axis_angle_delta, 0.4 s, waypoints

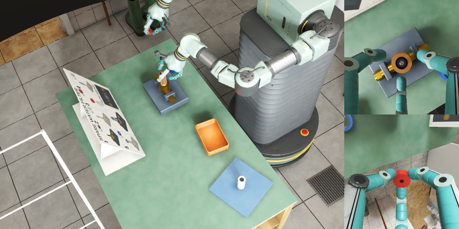R 557 -327 227, 49 -11 -87, 69 -57 46, 22, tips 0 -19 146, 17 10 146, -16 9 146. L 609 -116 160, 47 -28 -84, -8 -96 27, 55, tips 0 36 147, 31 -18 146, -31 -18 146. Camera 1020 938 1603, -20 -50 -84, -87 49 -9

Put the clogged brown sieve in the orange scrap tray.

right position: 0.0 0.0 0.0; gripper: 0.7; thumb: 0.0 1.0 -0.4; index: -1.0 -0.6 -0.5; middle: 0.9 -0.7 -0.4
left position: 0.0 0.0 -0.1; gripper: 3.9; thumb: 0.0 -1.2 0.0; index: -1.0 0.6 0.0; middle: 1.0 0.6 0.0
